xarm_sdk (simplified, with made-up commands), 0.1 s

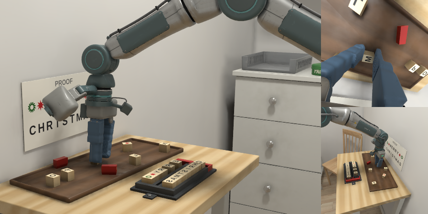R 715 170 27, 0 10 -99, -7 99 10, 24. Camera 57 1133 394, 44 -88 -20, -89 -45 1
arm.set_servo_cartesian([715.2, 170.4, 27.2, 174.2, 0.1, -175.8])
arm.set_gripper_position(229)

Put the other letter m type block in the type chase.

arm.set_servo_cartesian([714.6, 170.3, 41.3, 174.2, 0.1, -175.8])
arm.set_gripper_position(143)
